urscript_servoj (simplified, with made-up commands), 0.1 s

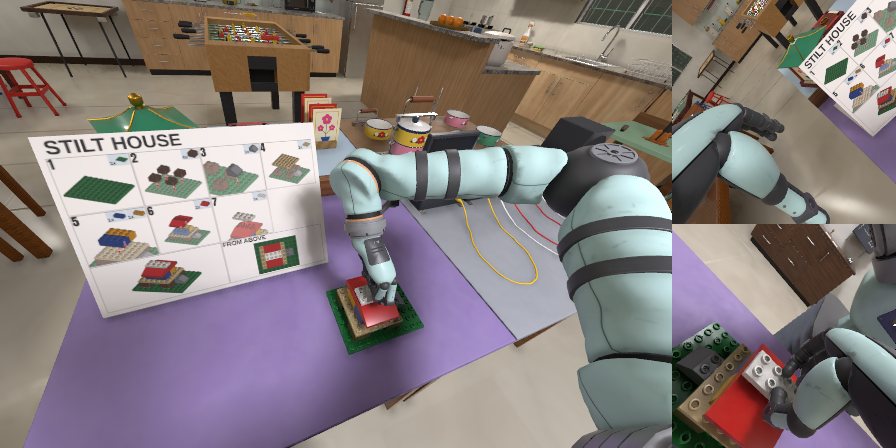R joints 103 69 -88 109 -90 118 19, 405 -210 859, -2 0 -100, -100 -1 2, 6, tips 14 26 90, 15 53 91, 5 37 57. L joints -44 110 111 112 145 -121 82, 395 338 1154, 0 0 -100, -100 0 0, 81, tips 13 10 103, 18 -89 104, 3 -90 105. Torso joints 133. Base. Head -21 29. Camera 224 -31 1242, 65 -31 -69, -34 -93 10
right: servoj([1.8056, 1.2009, -1.5441, 1.9056, -1.5743, 2.0593, 0.3257])
right: rq_move(236)
right: set_thumb([0.014, 0.026, 0.090])
right: set_index([0.015, 0.053, 0.091])
right: set_middle([0.005, 0.037, 0.057])
left: servoj([-0.7648, 1.9276, 1.9426, 1.9507, 2.5332, -2.1097, 1.4361])
left: rq_move(0)
left: set_thumb([0.013, 0.010, 0.103])
left: set_index([0.018, -0.089, 0.104])
left: set_middle([0.003, -0.090, 0.105])
set_torso([0.133])
set_base([0.000, 0.000, 0.0000])
set_head([-0.3659, 0.5052])

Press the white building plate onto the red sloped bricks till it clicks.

right: servoj([1.8019, 1.1926, -1.5430, 1.9020, -1.5744, 2.0537, 0.3313])
right: rq_move(247)
right: set_thumb([0.014, 0.029, 0.089])
right: set_index([0.015, 0.051, 0.090])
right: set_middle([0.005, 0.037, 0.056])
left: servoj([-0.7656, 1.9281, 1.9418, 1.9498, 2.5318, -2.1082, 1.4346])
set_base([0.000, 0.000, 0.0003])
set_head([-0.3637, 0.5053])
